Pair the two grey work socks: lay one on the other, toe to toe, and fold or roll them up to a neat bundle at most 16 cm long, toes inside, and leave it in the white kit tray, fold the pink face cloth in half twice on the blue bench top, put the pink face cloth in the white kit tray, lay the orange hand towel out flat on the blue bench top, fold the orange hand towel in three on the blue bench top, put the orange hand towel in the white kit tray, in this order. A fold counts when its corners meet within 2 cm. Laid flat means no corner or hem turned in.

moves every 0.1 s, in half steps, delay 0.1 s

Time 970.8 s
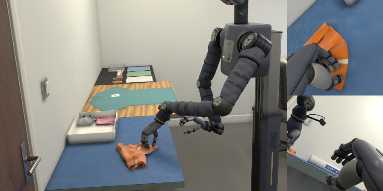C515 R549682726408534479466406498037t515521624i521573626m504572626r488573622l472574609e590633793 L502683678504600501599496516011t515466624i521440625m504440625r488439622l472437609e584621627

L568508547499488497500i500498500
L566508546499490497500t500497499i500501500r500505500l500506500
L567508544499490497500t500493498i500503499m500501499
L565508543501490498500t501490497i500505499m500502499
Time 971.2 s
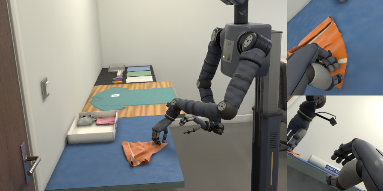C515 R549682726408534479466406498037t515521624i521573626m504572626r488573622l472574609e590633793 L516683688504600501597496524008t515464623i521441624m504441625r488442622l472441609e590627631

L560508540501490498500
L549506531499492497500
L527506518
L510506506498498499500t500499500r500501500
